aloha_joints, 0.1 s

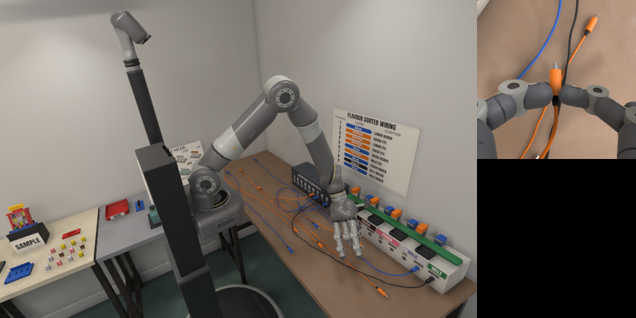R joints 25 43 4 116 115 -40 27, 494 -319 103, -3 -53 -85, -87 -41 29, 5, tips 0 -16 158, 30 98 176, 0 12 160, -30 95 177. Torso joints 844. Base. Camera -148 -779 882, 36 82 -45, 88 -46 -14
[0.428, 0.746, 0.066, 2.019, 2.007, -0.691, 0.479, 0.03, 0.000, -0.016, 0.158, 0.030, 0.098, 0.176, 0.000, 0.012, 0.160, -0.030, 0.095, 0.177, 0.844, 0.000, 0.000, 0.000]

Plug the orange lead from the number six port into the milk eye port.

[0.477, 0.749, 0.071, 2.001, 1.912, -0.642, 0.342, 0.00, 0.000, -0.011, 0.155, 0.030, 0.097, 0.176, 0.000, 0.002, 0.154, -0.030, 0.094, 0.177, 0.844, 0.000, 0.000, 0.000]
